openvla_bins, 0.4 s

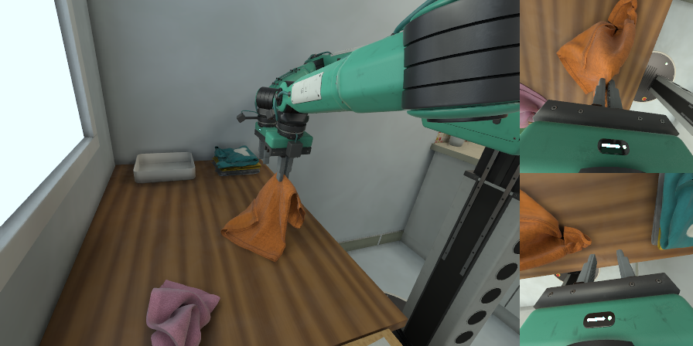R 14 -54 898, -8 90 42, -34 -42 84, 39. L 61 9 668, -11 87 48, 94 -7 34, 5. Base. Camera 1227, 8 -91 -41

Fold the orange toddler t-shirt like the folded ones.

128 128 128 128 128 128 90 127 123 123 128 128 128 0 128 128 128
